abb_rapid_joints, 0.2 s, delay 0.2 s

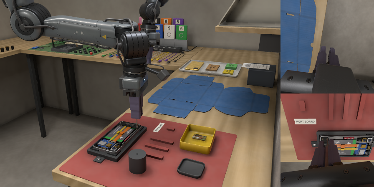R joints 5 -10 -21 79 66 -82 126, 412 -124 72, 0 0 -100, 18 -98 0, 12. L joints 45 63 -92 117 -49 -29 40, 270 249 126, 0 -17 -99, -100 -1 0, 10. Torso joints 706. Base. Camera 754 -761 426, -42 83 -37, 89 45 -2
T_ROB_R: MoveAbsJ [4.8,-9.5,-20.7,78.9,65.6,-82.2,125.6], vmax, fine, tool0;
T_ROB_R: g_MoveTo 11.9;
T_ROB_L: MoveAbsJ [44.6,63.3,-92.1,117.4,-49.3,-28.6,39.7], vmax, fine, tool0;
T_ROB_L: g_MoveTo 9.8;
Set_torso [705.9];
Set_base [0.0,0.0,0.0];

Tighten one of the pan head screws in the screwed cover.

T_ROB_R: MoveAbsJ [3.8,-5.6,-24.4,81.8,58.1,-85.5,114.0], vmax, fine, tool0;
T_ROB_R: g_MoveTo 0.0;
T_ROB_L: g_MoveTo 9.9;
Set_base [0.1,-0.2,0.0];
